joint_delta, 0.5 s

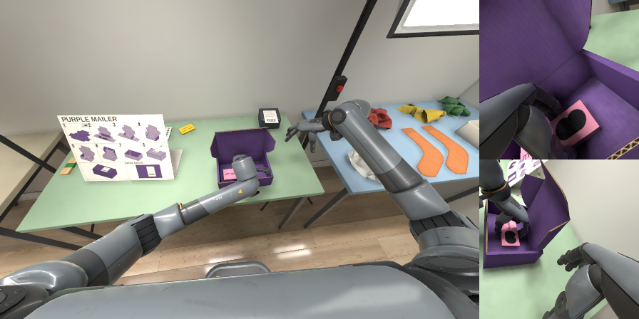R joints 17 53 -10 106 72 -72 -23, 573 -294 172, 0 0 -100, 68 73 0, 96, tips 17 -10 123, 29 104 124, 6 104 125, -18 103 121. L joints 31 13 -63 86 -4 -76 75, 546 -53 27, 3 1 -100, -100 -5 -3, 52, tips 17 -10 124, 26 -78 125, 6 -78 125, -14 -43 57. Torso joints 654. Base. Head -4 52. Camera 125 -6 662, 61 -4 -79, -7 -100 0

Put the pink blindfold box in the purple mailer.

R500500500500500500500499t500501500i500500500m500500500r500500500 L497499499493497508503485t501479497i499510499m500510498r500500500 B500500500
